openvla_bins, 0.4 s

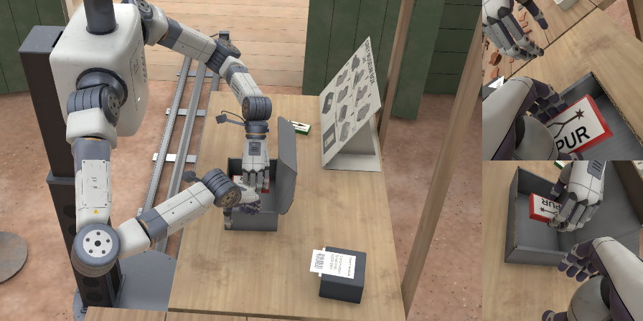R -11 150 1619, 0 76 65, 53 -55 65, 55, tips 15 11 124, 21 82 126, 4 82 125, -13 82 122, -27 84 109. L 24 66 1770, -1 75 66, 4 -66 75, 54, tips 14 -9 124, 22 -78 125, 4 -78 125, -12 -78 121, -28 -74 109. Base. Camera 2134, 0 -75 -66

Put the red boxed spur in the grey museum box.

128 128 128 128 128 128 147 128 128 128 128 128 128 128 128 128 128 128 128 128 128 128 128 148 147 128 128 128 104 128 128 128 128 128 128 128 128 128 128 128 128 128 128 128 128 128 128
